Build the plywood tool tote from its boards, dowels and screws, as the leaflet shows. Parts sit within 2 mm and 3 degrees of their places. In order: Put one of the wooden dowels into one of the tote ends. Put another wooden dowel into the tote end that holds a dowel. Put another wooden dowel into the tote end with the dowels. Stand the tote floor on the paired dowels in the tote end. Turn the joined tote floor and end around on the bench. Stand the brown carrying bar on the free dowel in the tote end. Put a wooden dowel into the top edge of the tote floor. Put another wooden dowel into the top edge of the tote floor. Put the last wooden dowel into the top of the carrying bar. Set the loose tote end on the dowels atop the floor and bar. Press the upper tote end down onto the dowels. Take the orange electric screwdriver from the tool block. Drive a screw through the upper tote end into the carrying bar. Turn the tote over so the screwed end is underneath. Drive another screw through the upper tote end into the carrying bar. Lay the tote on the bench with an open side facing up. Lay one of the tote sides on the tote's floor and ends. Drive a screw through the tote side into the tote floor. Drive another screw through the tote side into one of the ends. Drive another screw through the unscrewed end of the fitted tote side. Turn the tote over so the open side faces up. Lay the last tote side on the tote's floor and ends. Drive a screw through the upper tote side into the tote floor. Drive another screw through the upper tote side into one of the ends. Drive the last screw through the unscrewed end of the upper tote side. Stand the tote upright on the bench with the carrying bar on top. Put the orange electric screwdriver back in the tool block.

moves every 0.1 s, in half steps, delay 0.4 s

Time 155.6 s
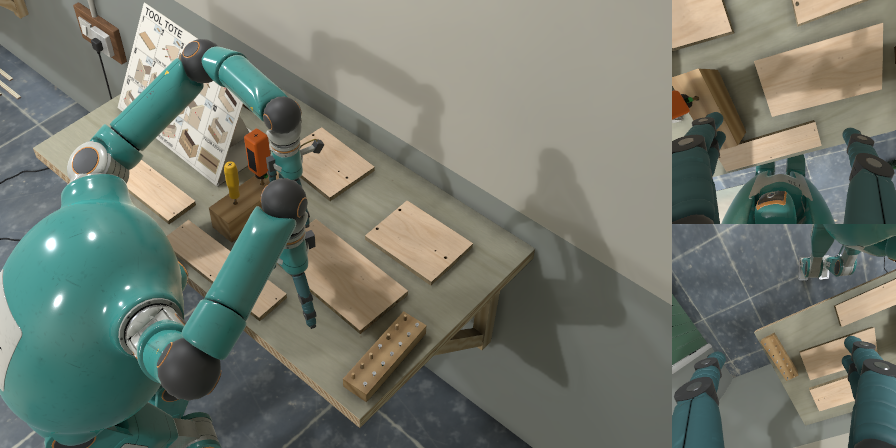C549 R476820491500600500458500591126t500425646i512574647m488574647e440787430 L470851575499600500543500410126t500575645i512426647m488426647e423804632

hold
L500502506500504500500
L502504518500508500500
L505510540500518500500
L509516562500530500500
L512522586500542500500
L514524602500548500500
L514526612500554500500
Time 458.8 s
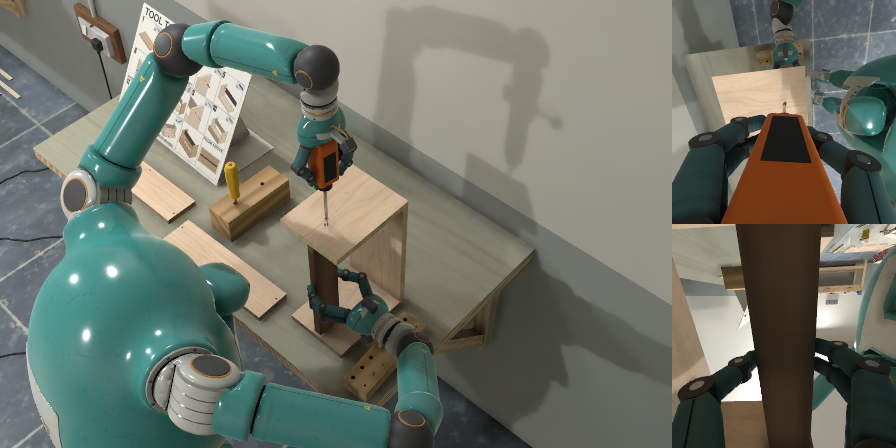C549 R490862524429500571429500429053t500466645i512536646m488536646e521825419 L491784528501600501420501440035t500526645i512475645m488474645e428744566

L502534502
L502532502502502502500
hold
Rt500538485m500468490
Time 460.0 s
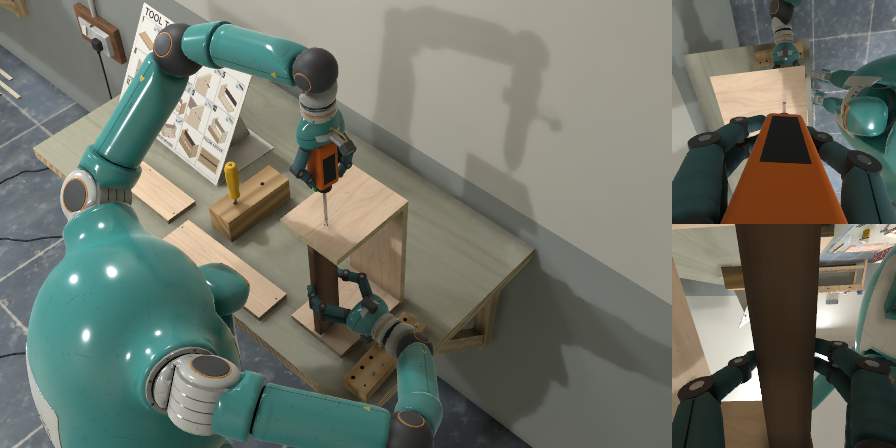C549 R490862524429500571429500429053t500466645i512536646m488536646e521825419 L490785527501600501420501440035t500526645i512474645m488474645e429744566

L502534504
L502534504
L504534504
L504534504
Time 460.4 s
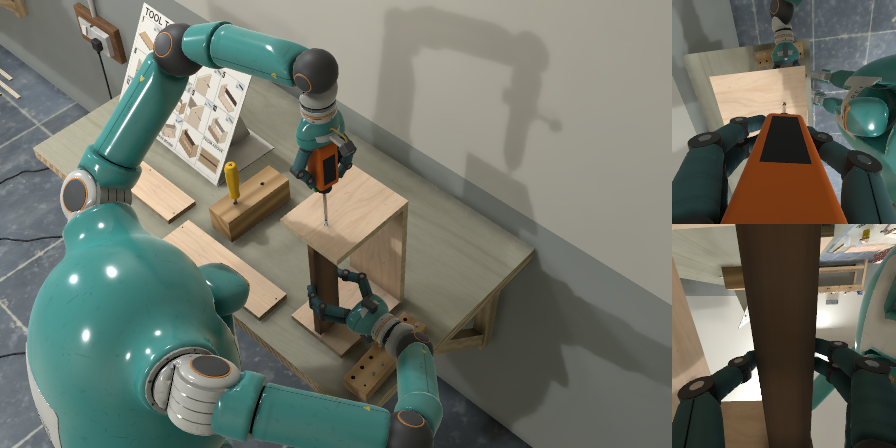C549 R490862524429500571429500429053t500466645i512536646m488536646e521825419 L490785527501600501420501440035t500526645i512474645m488474645e429744566

L504536504
hold
hold
L504536504
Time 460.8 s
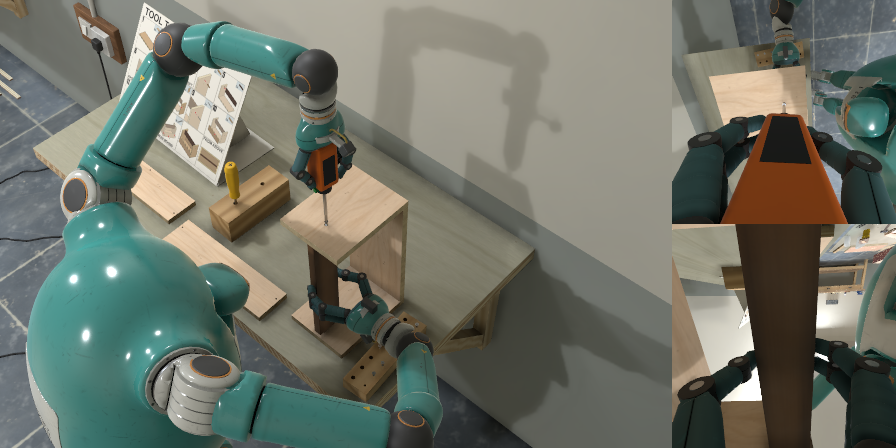C549 R490862524429500571429500429053t500466645i512536646m488536646e521825419 L490786527501600501420501440035t500526645i512474645m488474645e429745566

hold
hold
L504536504
hold
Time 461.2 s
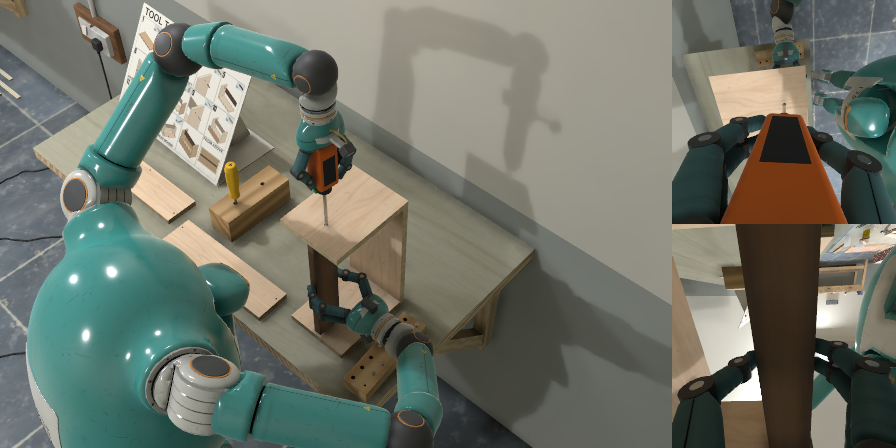C549 R490862524429500571429500429053t500466645i512536646m488536646e521825419 L490786527501600501420501440035t500526645i512474645m488474645e429745566

hold
L504536504
hold
hold
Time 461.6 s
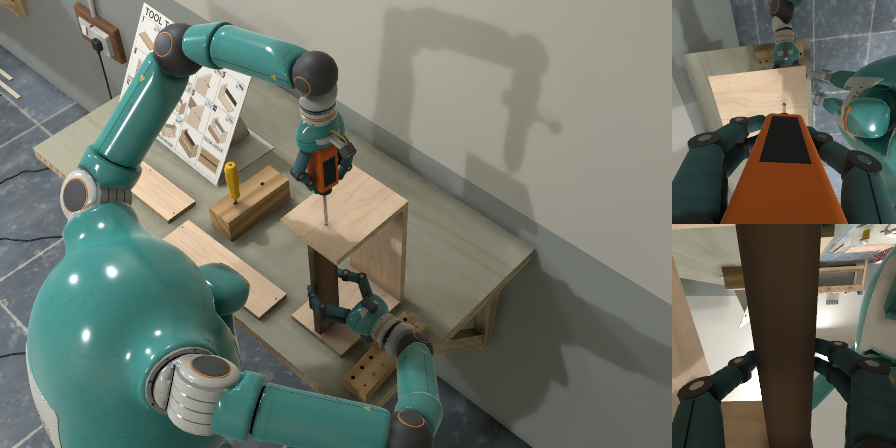C549 R490862524429500571429500429053t500466645i512536646m488536646e521825419 L490786527501600501420501440035t500526645i512474645m488474645e429745567

L504536504
hold
hold
hold
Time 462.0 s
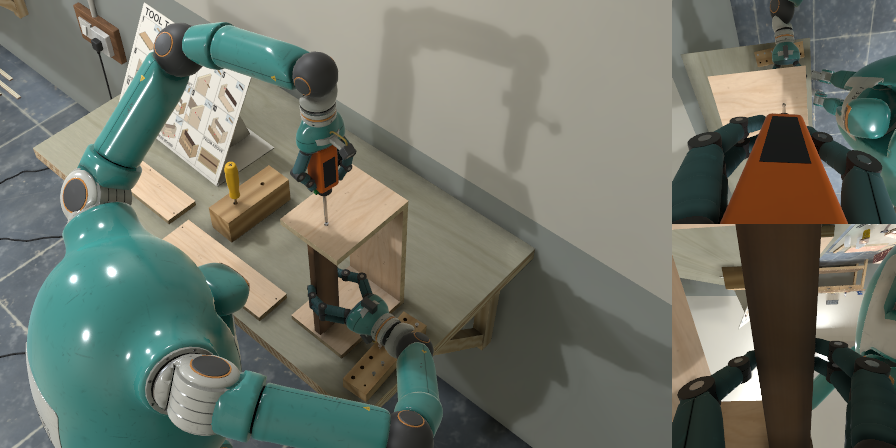C549 R490862524429500571429500429053t500466645i512536646m488536646e521825419 L490787527501600501420501440035t500526645i512474645m488474645e429745567

hold
hold
hold
L502534504
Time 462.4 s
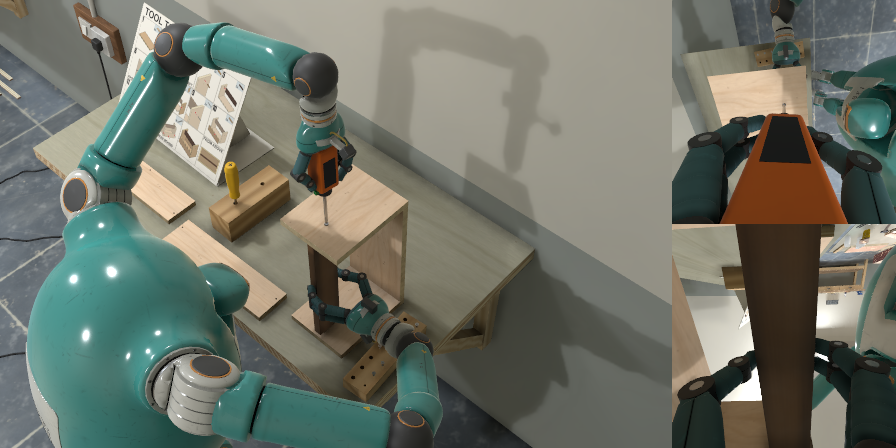C549 R490862524429500571429500429053t500466645i512536646m488536646e521825419 L490787527501600501420501440035t500526645i512474645m488474645e429745567

hold
L504534504
R500500500
L504534504
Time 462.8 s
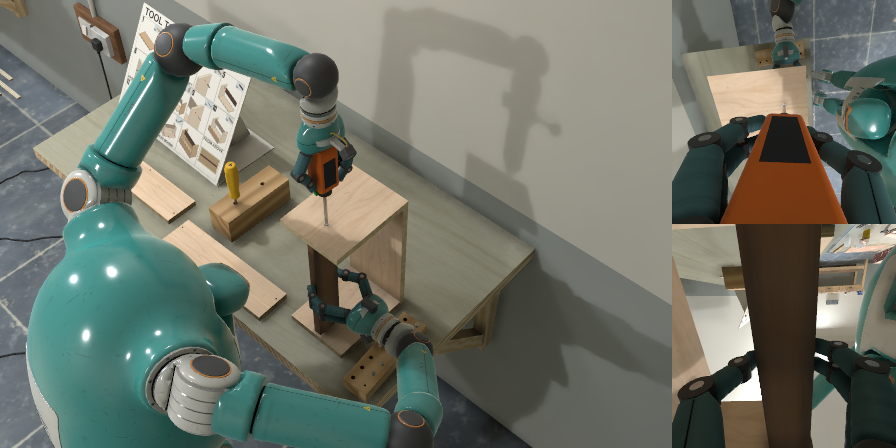C549 R490862524429500571429500429053t500466645i512536646m488536646e521825419 L490787527501600501420501439035t500526645i512474645m488474645e429745567

hold
L504534504
L504534504
Rt500537486i500468490
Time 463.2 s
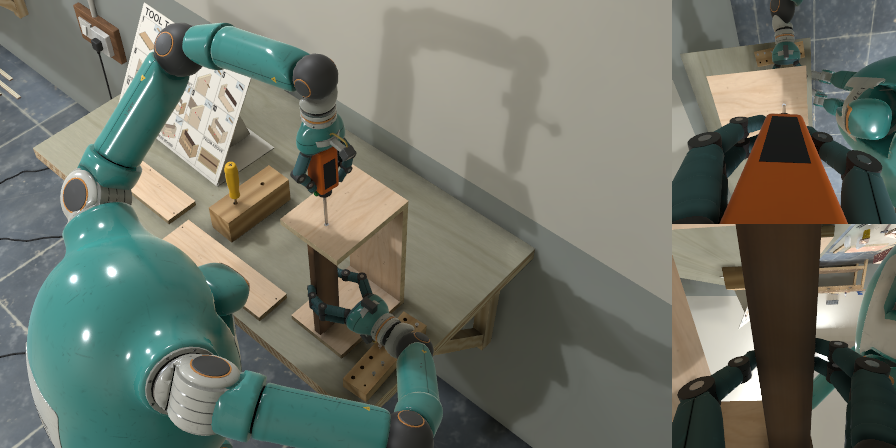C549 R490862524429500571429500429053t500466645i512536646m488536646e521825419 L490788527501600501420501439035t500526645i512474645m488474645e429745567

L504534504
hold
L504534506
L504536506
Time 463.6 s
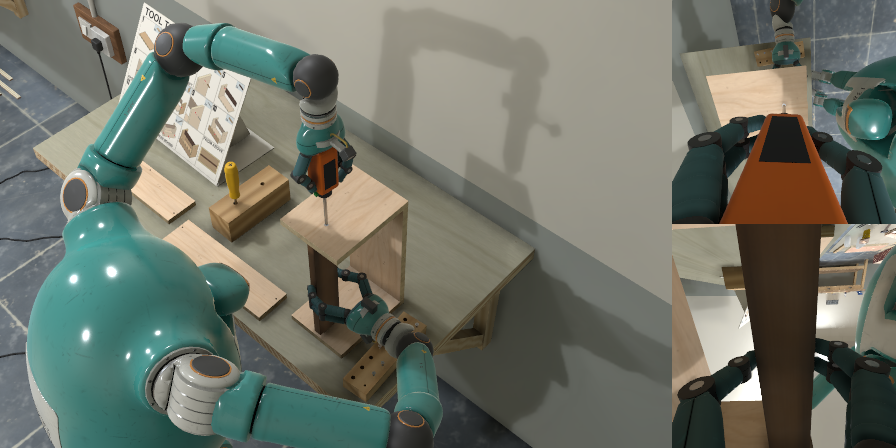C549 R490862524429500571429500429053t500466645i512536646m488536646e521825419 L490788527501600501421501439035t500526645i512474645m488474645e429745567

hold
hold
L504530504
L504522504
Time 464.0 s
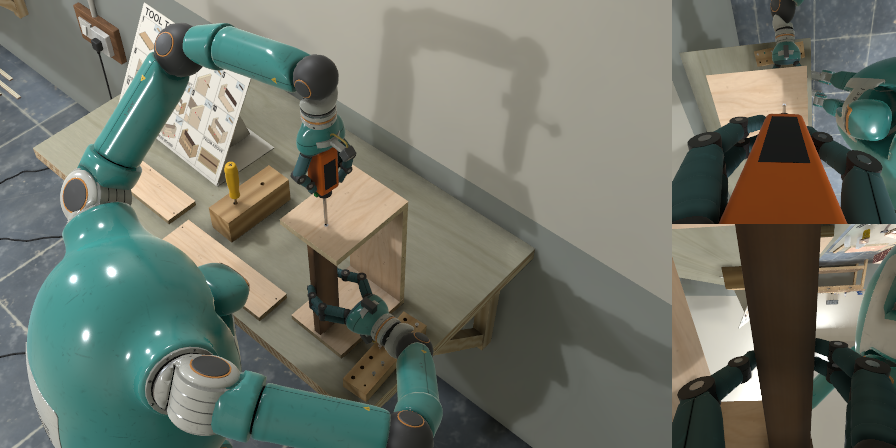C549 R490862524429500571429500429053t500466645i512536646m488536646e521825419 L490788527501600501421501439035t500526645i512474645m488475645e429745567

L504506504
L502486504
L498466508
L490452516
L479458534
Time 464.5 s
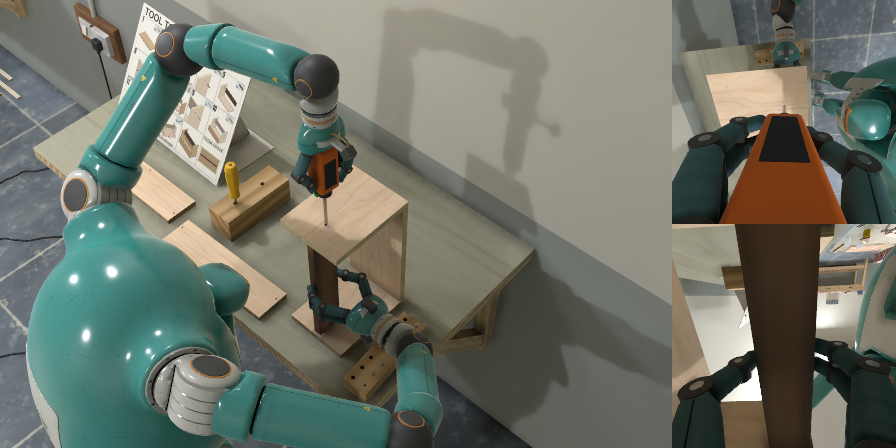C549 R490862524429500571429500429053t500466645i512536646m488536646e522825419 L491788527500600501421500439035t500526645i512474646m488474646e429745567

L467470557
L456486581e447498553
L448496595e437504563
L448500591e443512561
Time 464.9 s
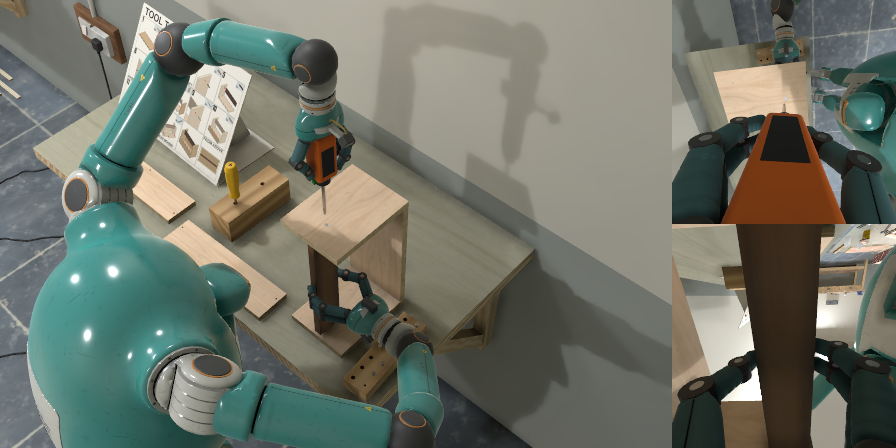C549 R490862524429500571429500429053t500466645i512536646m488536646e522825419 L489780531500600501420501441035t500526645i512474646m488474646e427744567

L456500579e449514551
Re502496504 L469502555
L483500532
L492498512
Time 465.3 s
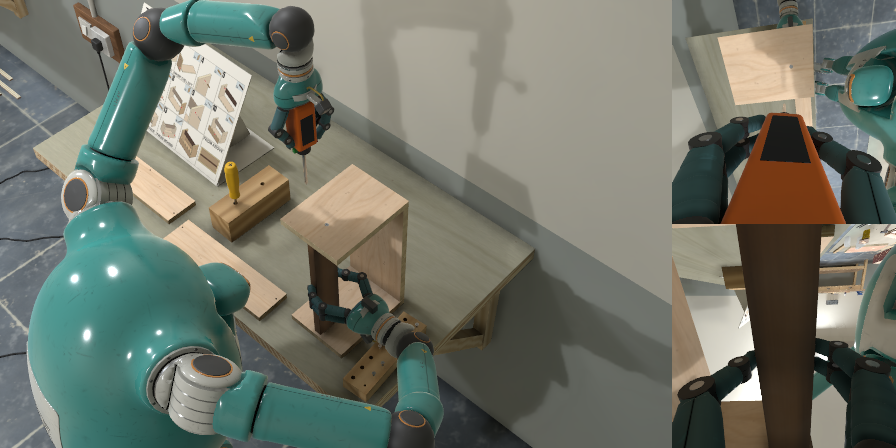C549 R490862524429500571429500429053t500466645i512536646m488536646e521825419 L478777550501600501420501441035t500526645i512474646m488474646e415744580

hold
hold
hold
hold
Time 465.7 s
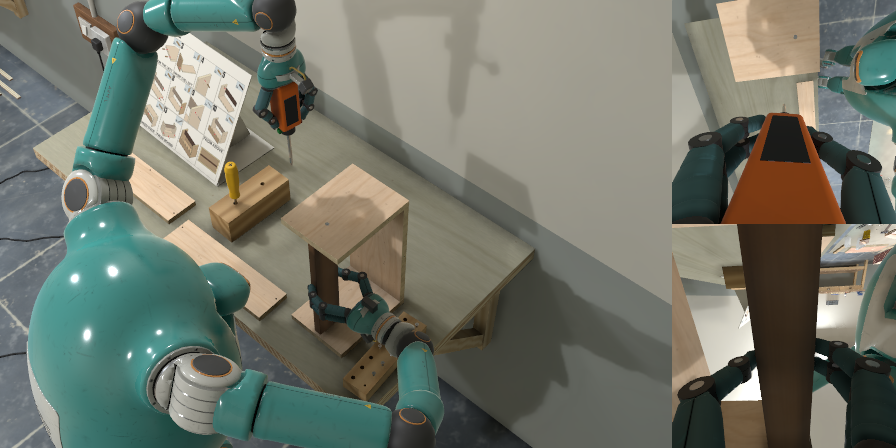C549 R490862524429500571429500429053t500466645i512536646m488536646e522824419 L473777558501600501419501441035t500526645i512474646m488474646e409746585

hold
L502502502
hold
L502502502
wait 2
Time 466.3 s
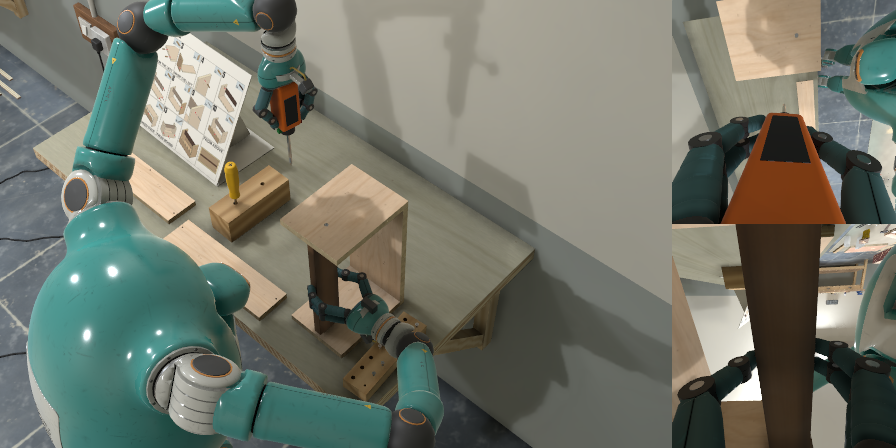C549 R490862524429500571429500429053t500466645i512536646m488536646e522824419 L473777558500600501419501441035t500526645i512474646m488474646e409746585

R500492500
R500482500
R498464500
R496448498498500502500
R498436498492500506500
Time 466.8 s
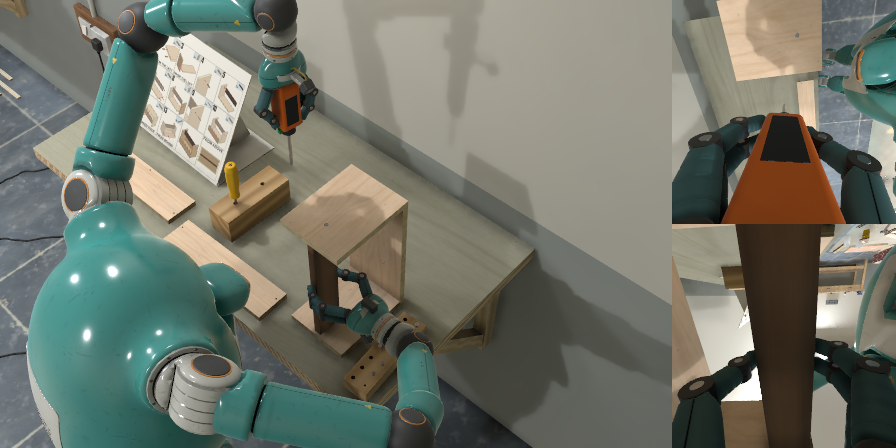C549 R490862524429500571429500429053t500466645i512536646m488536646e522824419 L474778558500600501420501441035t500526645i512474646m488474646e409746585

R498430498486498514500
R498432500480498522500i500464489m500470491
R498438500475498527500e502448500
R500452500469500531500
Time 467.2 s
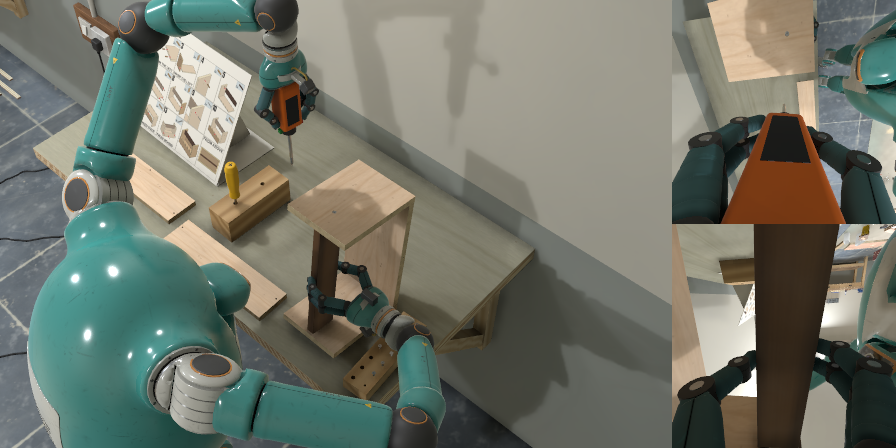C549 R490852524429501571429494430054t500466645i512539646m488535646e522818417 L474778558500600501419501441035t500526645i512474646m488474646e409746585

R500466498465500533500
R500480498465500533500
R500486500467498535500 Lt500464482m500530488
R498492500465498535500
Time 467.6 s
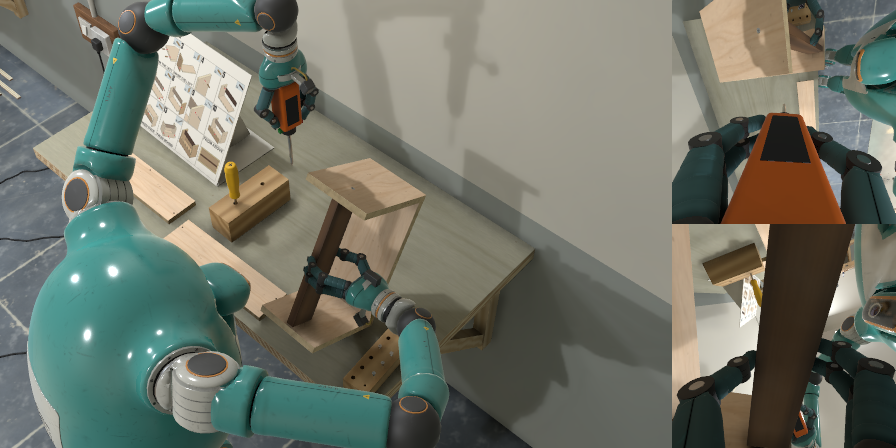C549 R490840524429500571434464434055t500465645i512539646m488534646e523807416 L474778558500600501419501441035t500526645i512474646m488474646e409746585

R498498500463500535500t500540486i500465491m500473492
R498500500463500535500e500480512
R500504500465500535500
R500508500465500535500t500542485i500468491
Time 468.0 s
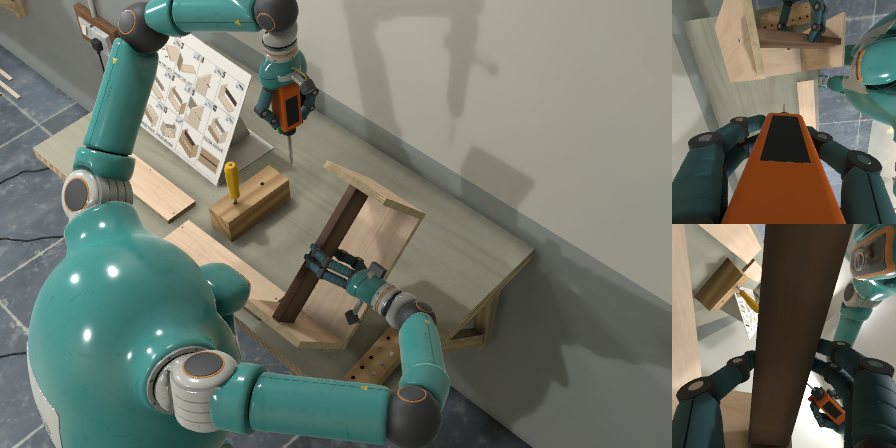C549 R490837524429500570450430449055t500463645i512537646m488533646e523802417 L474778558500600501420501441035t500526645i512474646m488474646e409746585

R500508500463498537500
R502508504465498537500t500543484i500472491m500476492
R508506512469498535500
R523504528475500529500i500476492e505496542
